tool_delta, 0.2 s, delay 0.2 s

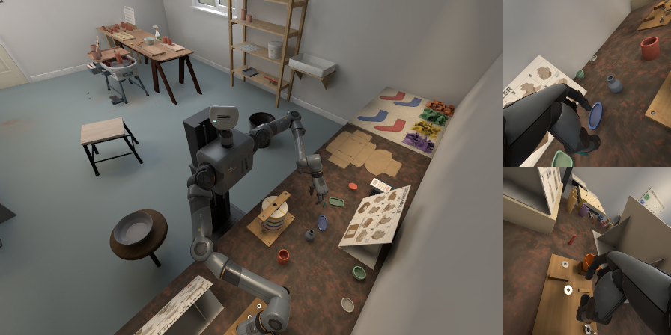R 26 1025 81, 2 100 0, -95 1 -30, 16, tips 17 24 108, 26 69 109, 6 44 75, -13 40 67. L 401 971 705, 0 100 -1, -43 1 90, 31, tips 17 -14 123, 26 -78 125, 6 -44 75, -13 -40 66. Base. Camera 1859, 3 72 69, 100 -4 0

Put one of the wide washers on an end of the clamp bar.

R500520548500500510500t500500500i500500500m500500500r500500500 L500500500500500500499t500500500i500500500m500500500r500500500 B500500500
